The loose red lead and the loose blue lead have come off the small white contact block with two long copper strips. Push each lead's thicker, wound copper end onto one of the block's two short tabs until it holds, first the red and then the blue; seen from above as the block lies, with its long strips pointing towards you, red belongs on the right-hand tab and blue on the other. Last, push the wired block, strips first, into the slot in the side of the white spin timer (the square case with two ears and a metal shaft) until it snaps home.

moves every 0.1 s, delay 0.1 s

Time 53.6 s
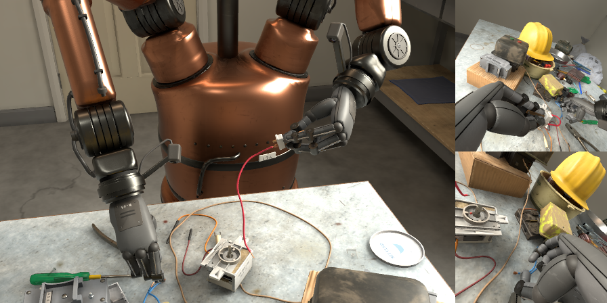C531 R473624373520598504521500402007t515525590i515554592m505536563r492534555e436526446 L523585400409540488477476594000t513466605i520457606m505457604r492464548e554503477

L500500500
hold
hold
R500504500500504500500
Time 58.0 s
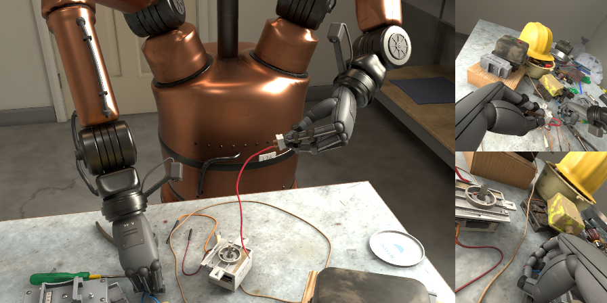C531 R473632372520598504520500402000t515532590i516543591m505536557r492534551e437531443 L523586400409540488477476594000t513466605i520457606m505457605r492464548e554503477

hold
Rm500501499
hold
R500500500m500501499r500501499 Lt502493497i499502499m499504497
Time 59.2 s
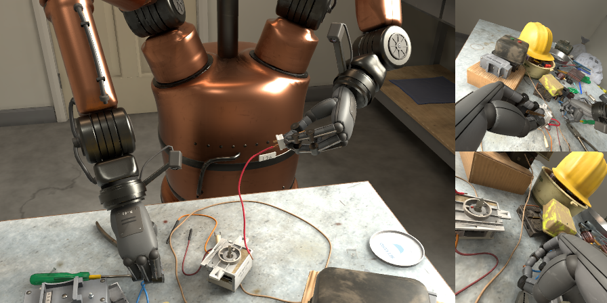C531 R473626373520598505520500402000t515532590i516543592m505537556r492535550e436527445 L523586400409540488477476594000t513466604i520456606m505457605r492464548e554503477

hold
hold
hold
R500492501501501500500
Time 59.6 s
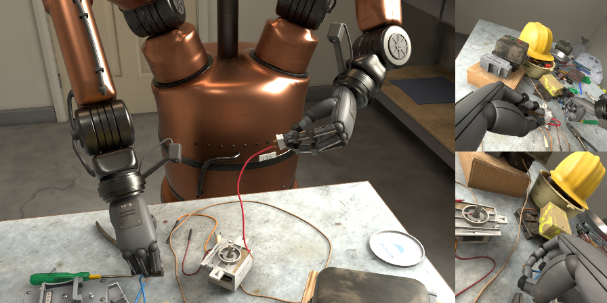C531 R473624373520598505520500402000t515532590i516543592m505537556r492535550e436526446 L523586400409540488477476594000t513466604i521456606m505457605r492464548e554503477

R499484502502501499500
R499475503502502499500
R498469505503503498500
R501460507504503498500
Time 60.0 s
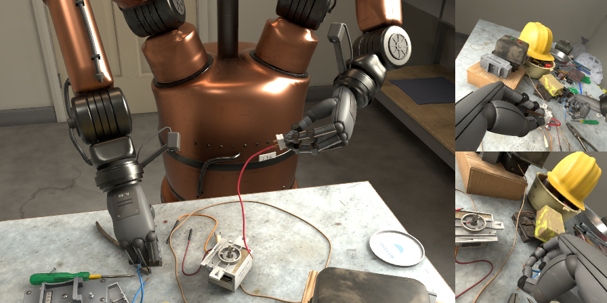C531 R472616373522597507518503402000t515532590i516543592m505537556r492535550e434520450 L523586400409540488477476594000t513466604i521456606m505457605r492464548e554503477

R501456510505504498500
R508455516506505496500
R515458522508506496500
R524467527509507495500
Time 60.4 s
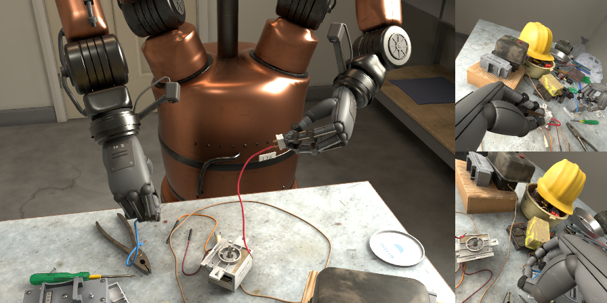C531 R475598379527595513511510401000t515532590i516543592m505537556r492535550e435509460 L523586400409540488477476594000t513466604i521456606m505457605r492464548e554503477

R529476530510508495500
R530484530509508495500 Lt500493498m500504498
R529487528508507496500
R525490525507505497500
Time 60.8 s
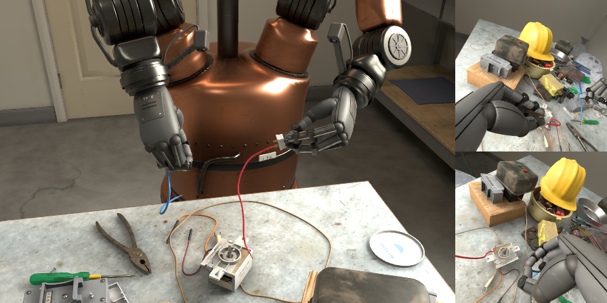C531 R486589390535592521502521402000t515532590i516543592m505537556r492535550e439503465 L523586400409540488477476594000t513466604i521456606m505457605r492464548e554503477

R522492522506504497500
R518493518505504497500
R515494515504504498500
R512495512503503499500
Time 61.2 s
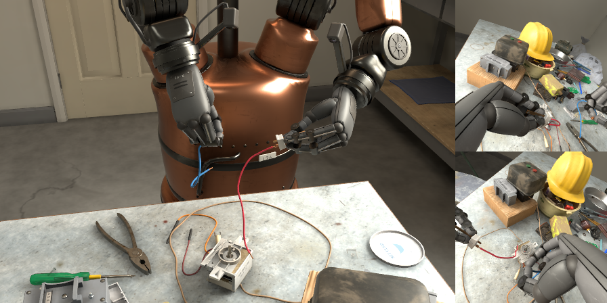C531 R496584401541587526496531405000t514532590i516543592m505537556r492535550e444498470 L523586400409540488477476594000t513466605i521456606m505457605r492464548e554503477

R509496508502502499500
R504498504
hold
hold
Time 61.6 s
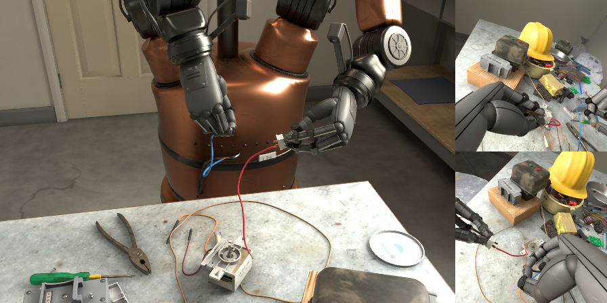C531 R500583404543586527494533406000t514532590i516543592m505537556r492535550e445497472 L523586400409540488477476594000t513466605i521456606m505457605r492464548e554503477

hold
hold
hold
hold
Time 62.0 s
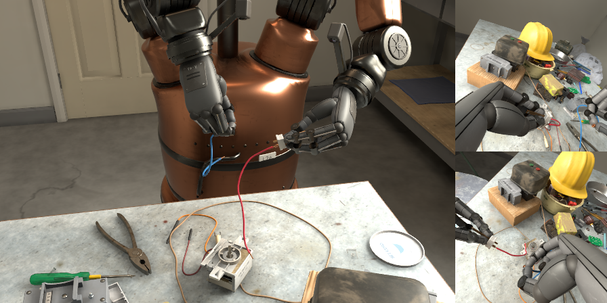C531 R499583403543586527494533406000t514532590i516543592m505537556r492535550e444497471 L523586400409540488477476594000t513466605i521456606m505457605r492464548e554503477

hold
R503501499501500498500t501503499i501497498
R505503498501501497500t501504498i501496497
R506504497501502497500m500500499r500501499
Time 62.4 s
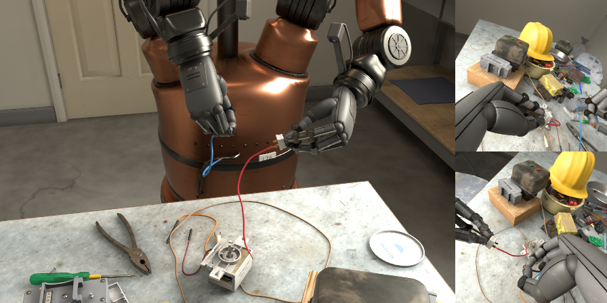C531 R500583403544586528494533406000t515532590i516543592m505537556r492535550e444497471 L523586400409540488477476594000t513466605i521456606m505457605r492464548e554503477

R506503498m500500498r500501498
R505502498500501498500
R503502499500501498500
R501501499
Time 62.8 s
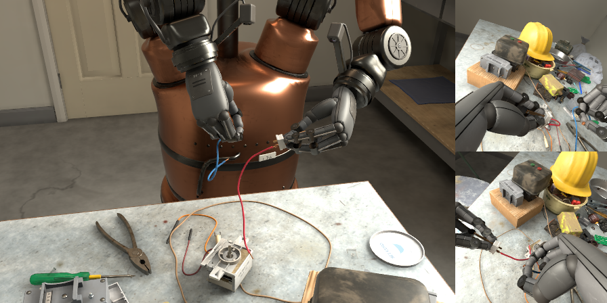C531 R503585402547584527493534406000t515532590i516543591m505537555r492536549e445499469 L523586400409540488477476594000t513466605i521456606m505457605r492464548e554503477

hold
hold
hold
hold
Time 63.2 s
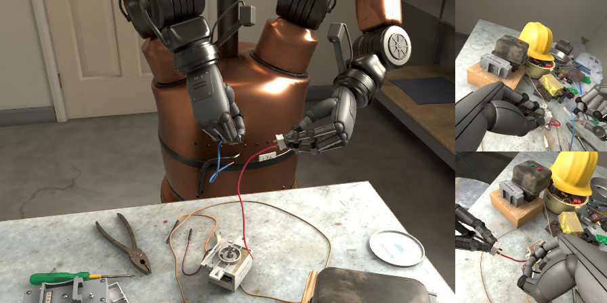C531 R503585402548583527493535406000t515532590i516543591m505537554r492536548e445499469 L523586400409540488477476594000t513466605i521456606m505457605r492464548e554503477

hold
R505502499500500499500
R509505497500499498500
R512508496499499498500
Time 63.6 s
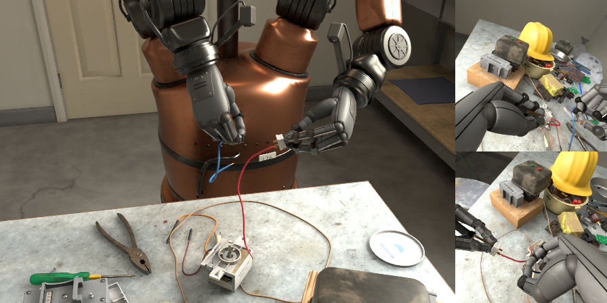C531 R504586402549583527493535406000t515532590i516543591m505537554r492536548e445499468 L523586400409540488477476594000t513466605i521456606m505457605r492464548e554503477

R513508496
R513506497499499499500
R512504497499500499500
R509501498
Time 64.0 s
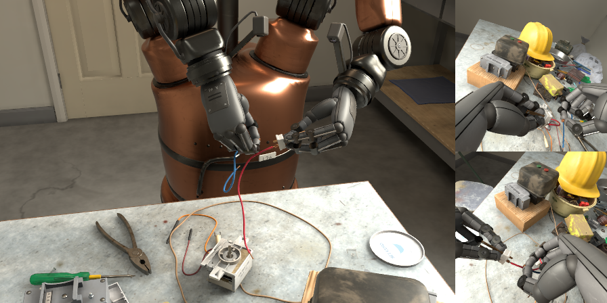C531 R510589400550582527496534406000t515532590i516543591m505537554r492536548e449502464 L523586400409540488477476594000t513466605i521456606m505457605r492464548e554503477

R507499500
hold
R501500500
hold
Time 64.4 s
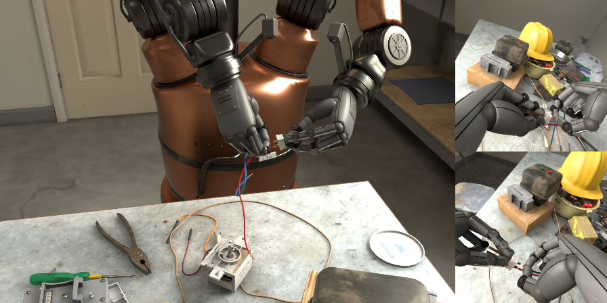C531 R512589399550582526495533406000t515532590i516543591m505537554r492536548e450502464 L523586400409540488477476594000t513466605i521456606m505457605r492464548e554503477

hold
hold
hold
L499500500
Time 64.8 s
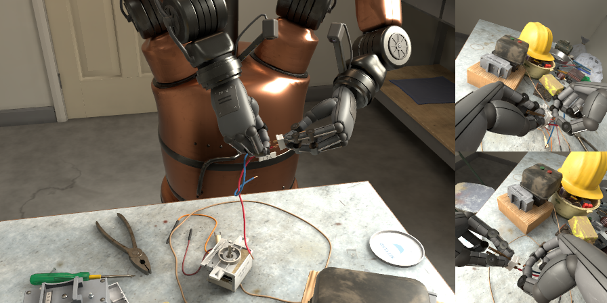C531 R512589399551582526495533406000t515532590i516543591m505537554r492536548e450502463 L523586400409540488477476594000t513466605i521456606m505457605r492464548e554503477

L498500499
L498500499
L498500500
L498500500
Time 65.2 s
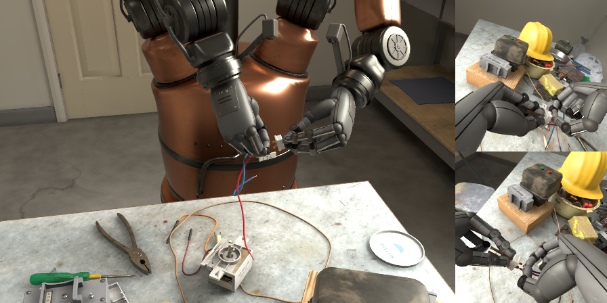C531 R512589399551582526495533406000t515532590i516543591m505537554r492536548e450502463 L522586400409540488477476594000t513466605i521456606m505457605r492464548e553504476

L498500500
L498500500
L498501500
L498500500
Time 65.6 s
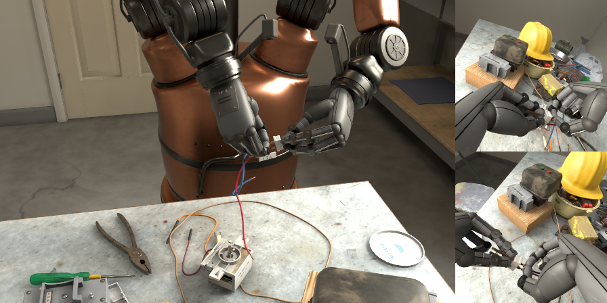C531 R512589399550582526495533406000t515532590i516543591m505537554r492536548e450502463 L522586400409540488477476594000t513466605i521456606m505457605r492464548e553504476

Rt501505498i501495497m500500499r500500499 Li499503499m500505497
Rt501506498i501494497 Lt501492497
Rt501507497i501493496r500501499 Lt501491497i499504499m499506497
Rt501508496i502492495 Lr500500499
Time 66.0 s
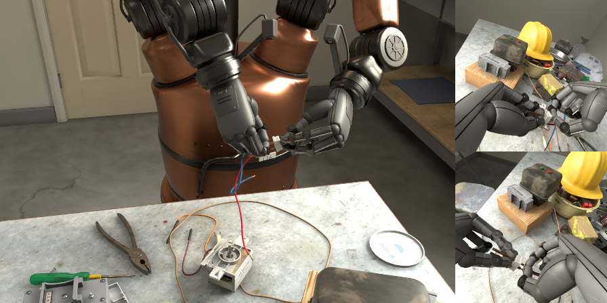C531 R512589399551582526495533406000t515532590i516543592m505537554r492536548e450502463 L522586400409540488477476594000t513466605i521457606m506458605r492464548e553504476

Ri501491494m500501499
Rt501509495i501490493 Lm500505497
Rt501506497i501493495 Lt501494498i499502499m500503498
Rt501507497i501492495 Lt501492498
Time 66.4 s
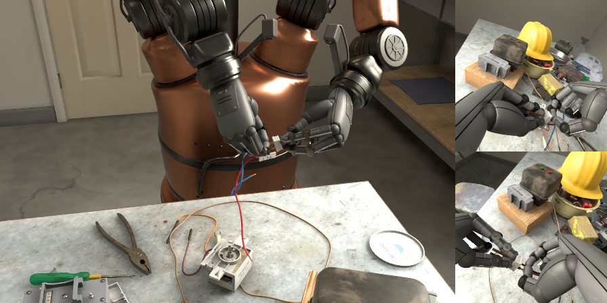C531 R512589399551582526495533406000t515533590i517544592m505538553r492537547e450502463 L521586400409540488477476594000t513466605i521457606m505458605r492464547e553504476

Rt501508496i500491494 Lt501491497m500504497
Rt502509495i498491494 Lt501490497i499504499
Rt503506497i500493496 Lt501494498i499503499m500504498
Rt503504498i500495497 Lr500500501
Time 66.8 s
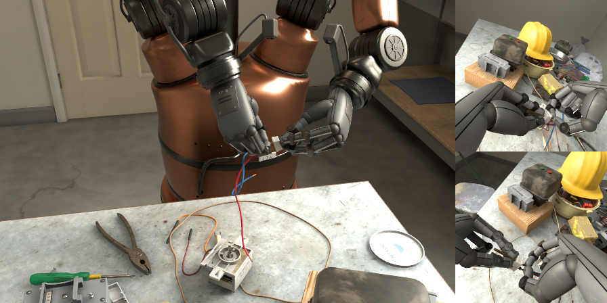C531 R512589399551582526495533406000t513532590i517543592m505538553r492537547e450502463 L521586400409540488477476594000t513466605i521456606m505457604r492464547e553504476

hold
Rt502504498 Li500501499
Rm500499501
hold
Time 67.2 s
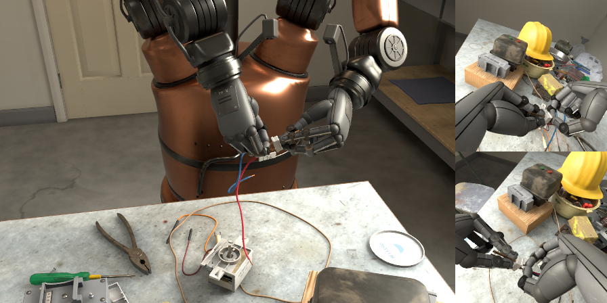C531 R512589399551582526495533406000t514532590i516543592m505538553r492537547e450502463 L521586400409540488477476594000t513467605i520458605m505458604r492464548e553504476

hold
hold
hold
hold
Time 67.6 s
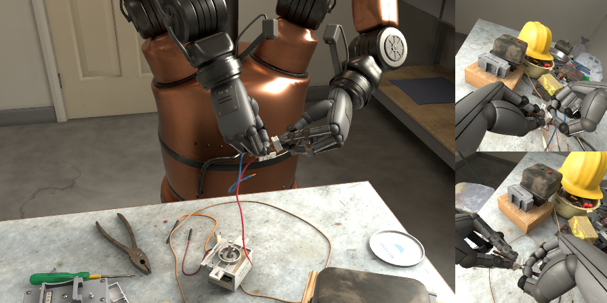C531 R512589399551582526495533406000t514532590i516543592m505537553r492537547e450502463 L521586400409540488477476594000t513467605i520458605m505458604r492464548e553504476

hold
L501500501
L503499501
L505498501
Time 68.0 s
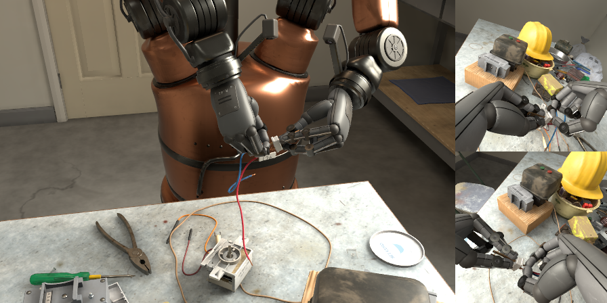C531 R512589399551582526495533406000t514532590i516543592m505537553r492537547e450502463 L522586400409540488477476594000t513467605i520459605m505458604r492464548e553504476

L506498500
L505498500
L504498500
hold
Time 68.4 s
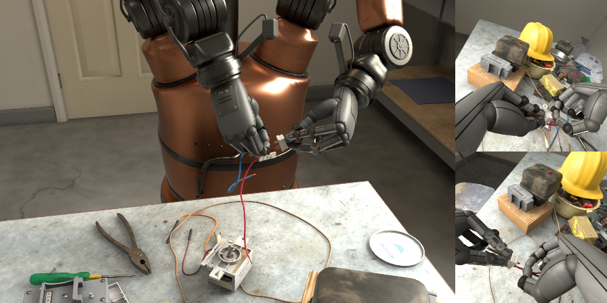C531 R512589399551582526495533406000t514532590i516543592m505537553r492537547e450502463 L523585400409540488477476594000t513467605i520458605m505458604r492464548e554504477

hold
hold
hold
R497495501
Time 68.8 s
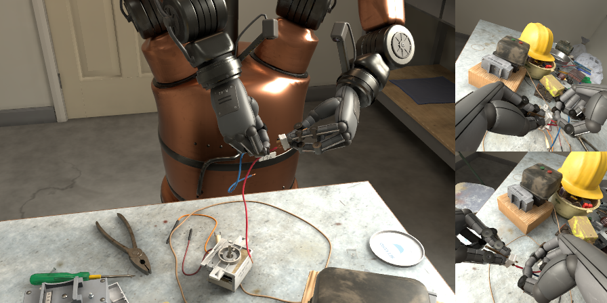C531 R512589399551582526495533406000t514532590i516543592m505537553r492537547e450502463 L524585400409540488477476594000t513467605i520459605m505458604r492464548e554503477

R493489502500499499500
R494484507498497495500
R496481512496494490500 Lt502492497m500503499
R499480516495492487500
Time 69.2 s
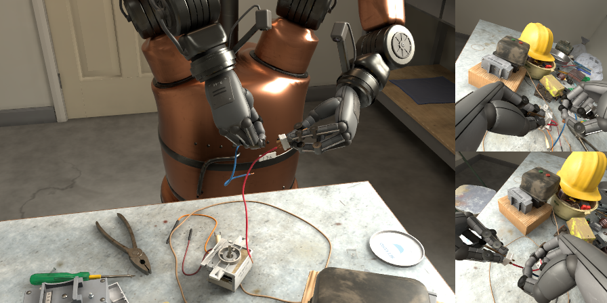C531 R510585401552581527498532405000t514532590i516543592m505537553r492537547e446501466 L524585400409540488477476594000t513467605i520458605m505458604r492464548e554503477

R501481517495492486500
R502483516495493486500
R502484514495493488500i501496497
R502487511496494490500i501495497
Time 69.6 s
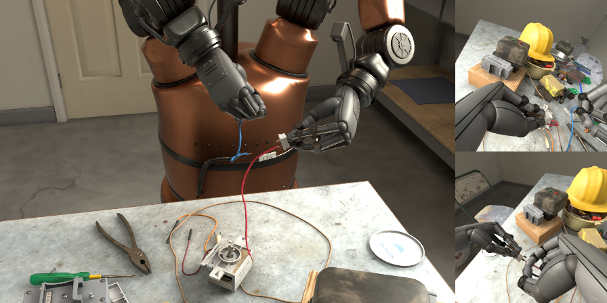C531 R511576408566570527516522404000t514532590i516543592m505537553r492537547e429503470 L524585400409540488477476594000t513467605i520458605m506458605r492464548e554503477

R501491508497496493500i501496497
R501495504499498496500
hold
hold
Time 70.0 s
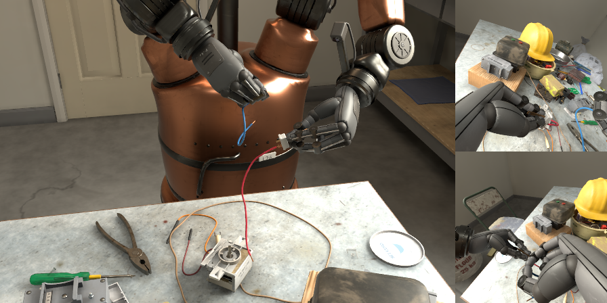C531 R512573411570566528522517404000t515532590i516543592m505537553r492537547e424506471 L524585400409540488477476594000t513467604i520458605m506458605r492464548e554503477

hold
hold
hold
hold
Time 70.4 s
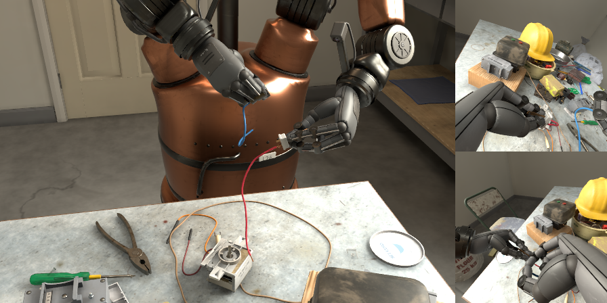C531 R512573411570565528522518404000t515532590i516543592m505537553r492537547e424506470 L524585400409540488477476594000t513467604i520458605m506458605r492464548e554503477

hold
hold
R494500498498499501500
R488501494497498503500
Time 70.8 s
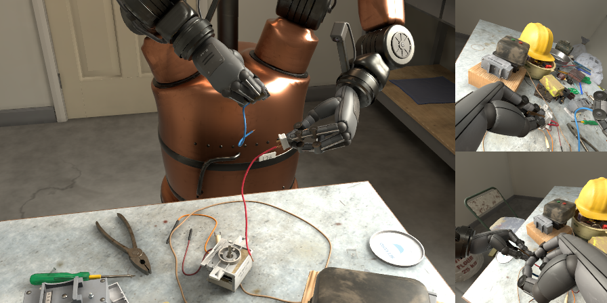C531 R512573411570566528523517404000t515532590i516543592m505537553r492537547e423506471 L524585400409540488477476594000t513467604i520458606m506458605r492464548e554503477

R481502490496497506500
R476503487495496507500e494503501
R471504483494495509500e492505500
R466505480493494511500
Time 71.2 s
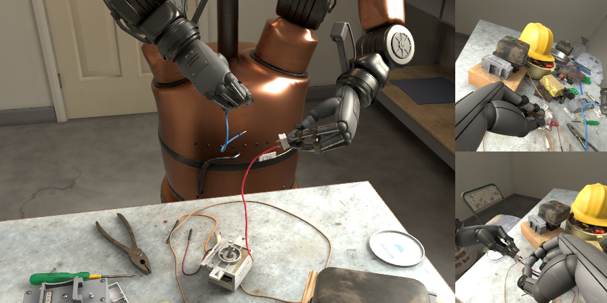C531 R504574407564572527525514404000t515532590i516543592m505537553r492537547e422506471 L524585400409540488477476594000t513467604i520458606m506458605r492464548e554503477

R463508477492493512500
R463511475491493513500
R468519471490493514500
R476526468491492513500t502505497i501495497
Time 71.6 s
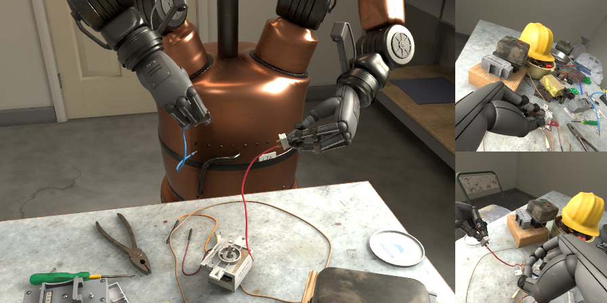C531 R486579396545586523534507406000t515532590i516543592m505537553r492537547e419511468 L524585400409540488477476594000t513467604i520458606m506458605r492464548e554503477

R486532465491492513500t502506497i501494497 L501500500
R492536465491493512500t502507496i501493496m500501499
R496537467492494512500t502508495i501492495
R496536469492494511500t502509495
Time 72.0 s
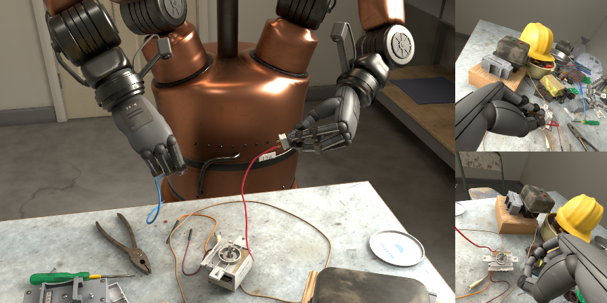C531 R480594381526595515544503410000t515532590i517543592m505538553r492537547e423520456 L524585400409540488477476594000t513467604i520458606m506458605r492464548e554503477

R497536475493495510500t502510494i501491494
R497537482494496507500
R498535490496498504500
R498533496t502507496i501494496
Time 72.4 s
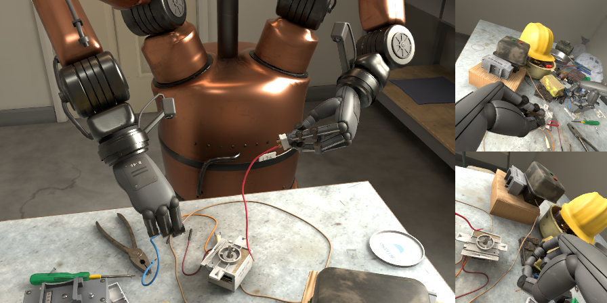C531 R478610371513599508550501413000t515532590i516543592m505538553r492537547e427529447 L524585400409540488477476594000t513467604i520458606m506458605r492464548e554503477

R499530500t501505498i500496498
R500526501
R500521502
R500518502m500499501
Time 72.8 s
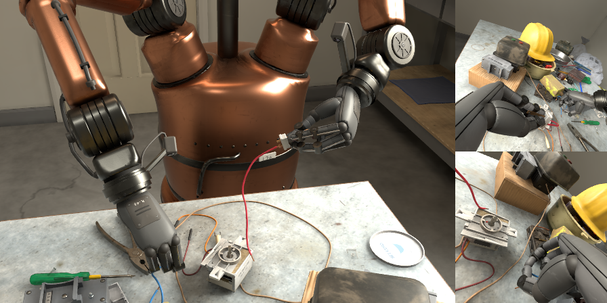C531 R478622370512599507550500413000t515532591i516543592m505538553r492537547e428535444 L524585400409540488477476594000t513467604i520458606m506458605r492464548e554503477

R499514502
R500509501
R500504500
R500501500
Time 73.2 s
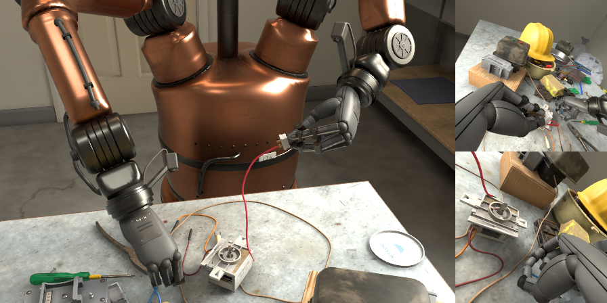C531 R477627371512599507550500413000t515532591i516543592m506537553r492537547e428538443 L524585400409540488477476594000t513467604i520458606m506458605r492464548e554503477

hold
hold
hold
R500501500
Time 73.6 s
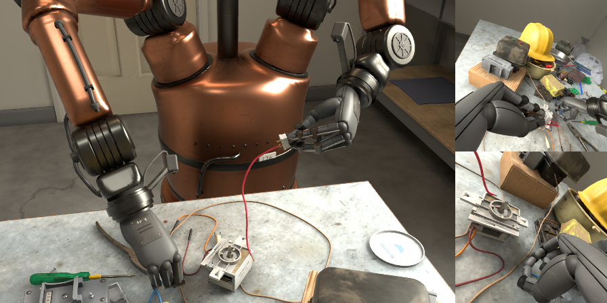C531 R477628371512599507550500413000t515532591i516543592m506537553r492537547e428538443 L524585400409540488477476594000t513467604i520458606m506458605r492464548e554503477

R500503500
R500504500
R500504501t500505498i501495497
R500504501
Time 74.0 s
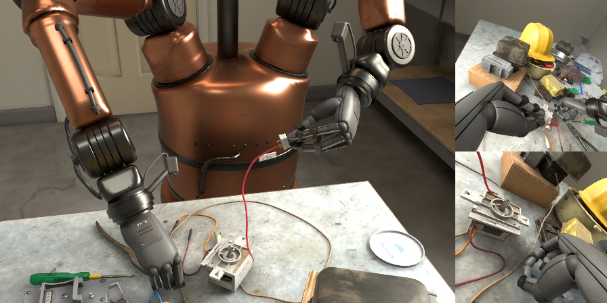C531 R477629371512599507550500413000t515532591i516543592m506537553r492537547e428539443 L524585400409540488477476594000t513467604i520458606m506458605r492464548e554503477

R500503500
R500502500
R500502500
hold
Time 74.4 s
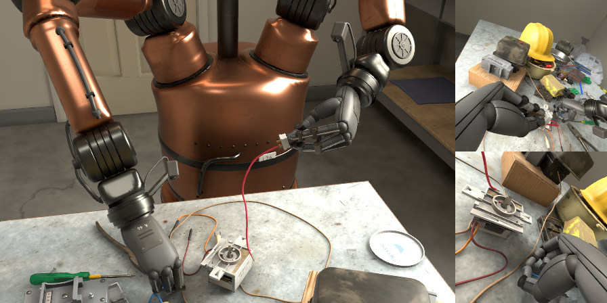C531 R477631371512599507550500413000t515532591i516543592m506537553r492537547e428540442 L524585400409540488477476594000t513467604i520458606m506458605r492464548e554503477

R500499500t500506497i501494496
Rt500505497
hold
Rt501505497
